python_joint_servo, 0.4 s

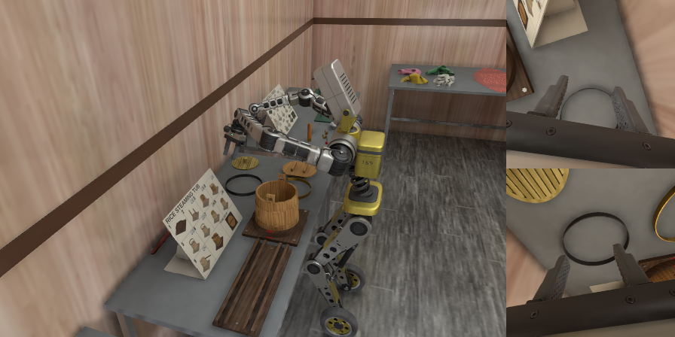R joints 109 22 -124 59 -41 70 -68, 579 -132 171, 0 34 -94, -100 0 0, 60. L joints 106 8 -101 56 -96 99 -76, 593 126 241, 21 37 -90, 86 -51 0, 60. Torso joints 391. Base. Camera -141 1640 1117, 32 -81 -50, -94 -35 -4
right.servo_j([1.911, 0.390, -2.167, 1.021, -0.723, 1.221, -1.179])
right.gripper.move(0.060)
left.servo_j([1.858, 0.138, -1.764, 0.970, -1.680, 1.727, -1.332])
left.gripper.move(0.060)
torso.move(0.391)
base.move(0.000, 0.000, 0.000)

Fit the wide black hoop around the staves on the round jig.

right.servo_j([1.868, 0.387, -2.169, 1.028, -0.739, 1.176, -1.182])
left.servo_j([1.774, 0.184, -1.720, 0.949, -1.615, 1.688, -1.255])
